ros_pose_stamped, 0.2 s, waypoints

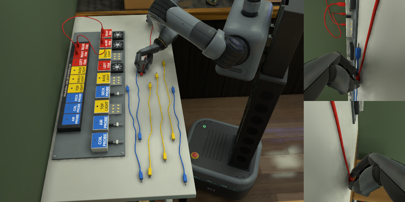R 559 -286 17, 21 -77 -60, 98 11 19, 5, tips 16 36 123, 25 60 126, 6 54 123, -13 40 66. L 467 132 17, -13 78 -61, -94 -30 -18, 3, tips 16 -37 123, 25 -60 126, 6 -53 123, -13 -40 64. Base. Camera 31 1182 1040, 23 -63 -74, -94 -35 0
right_pose: {position: {x: 0.5590, y: -0.2864, z: 0.0171}, orientation: {x: 0.626, y: 0.639, z: -0.228, w: 0.384}}
right_gripper: {position: 0.0047}
right_thumb: {thumb_x: 0.0165, thumb_y: 0.0358, thumb_z: 0.1233}
right_index: {index_x: 0.0247, index_y: 0.0602, index_z: 0.1259}
right_middle: {middle_x: 0.0056, middle_y: 0.0537, middle_z: 0.1235}
right_ring: {ring_x: -0.0131, ring_y: 0.0401, ring_z: 0.0660}
left_pose: {position: {x: 0.4668, y: 0.1318, z: 0.0173}, orientation: {x: -0.747, y: 0.496, z: 0.303, w: 0.322}}
left_gripper: {position: 0.0026}
left_thumb: {thumb_x: 0.0155, thumb_y: -0.0374, thumb_z: 0.1234}
left_index: {index_x: 0.0247, index_y: -0.0603, index_z: 0.1259}
left_middle: {middle_x: 0.0056, middle_y: -0.0528, middle_z: 0.1230}
left_ring: {ring_x: -0.0132, ring_y: -0.0405, ring_z: 0.0645}
base: {forward: 0.0000, left: 0.0000, turn_left: 0.000}

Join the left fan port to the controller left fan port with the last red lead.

right_pose: {position: {x: 0.5581, y: -0.2868, z: 0.0184}, orientation: {x: 0.625, y: 0.641, z: -0.231, w: 0.381}}
right_gripper: {position: 0.0000}
right_thumb: {thumb_x: 0.0176, thumb_y: 0.0459, thumb_z: 0.1206}
right_index: {index_x: 0.0237, index_y: 0.0498, index_z: 0.1227}
right_middle: {middle_x: 0.0056, middle_y: 0.0514, middle_z: 0.1224}
right_ring: {ring_x: -0.0131, ring_y: 0.0401, ring_z: 0.0635}
left_pose: {position: {x: 0.4656, y: 0.1323, z: 0.0197}, orientation: {x: -0.747, y: 0.497, z: 0.305, w: 0.320}}
left_gripper: {position: 0.0000}
left_thumb: {thumb_x: 0.0182, thumb_y: -0.0481, thumb_z: 0.1201}
left_index: {index_x: 0.0237, index_y: -0.0497, index_z: 0.1225}
left_middle: {middle_x: 0.0056, middle_y: -0.0510, middle_z: 0.1227}
left_ring: {ring_x: -0.0132, ring_y: -0.0405, ring_z: 0.0616}
